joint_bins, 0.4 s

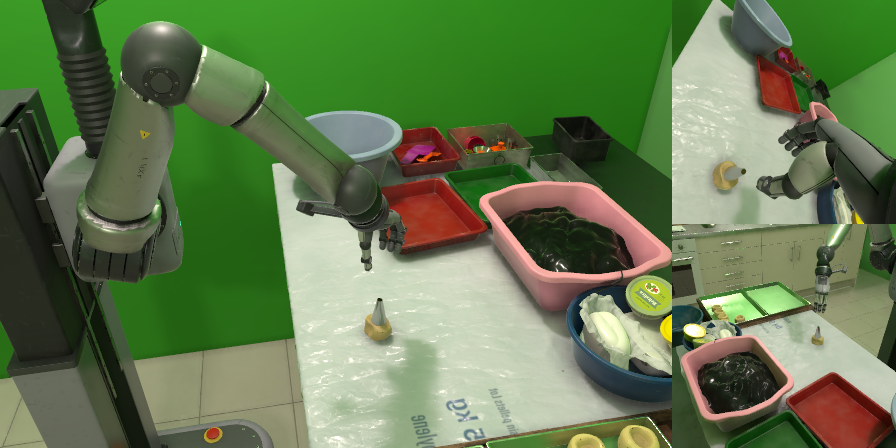R joints 160 9 3 120 -129 25 83, 454 -89 176, 0 0 -100, 64 77 0, 50, tips 13 8 104, 18 70 105, 3 71 105, -11 71 102. Torso joints 691. Camera 289 -850 739, 11 83 -54, 99 -15 -4

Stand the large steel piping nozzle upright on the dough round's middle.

done
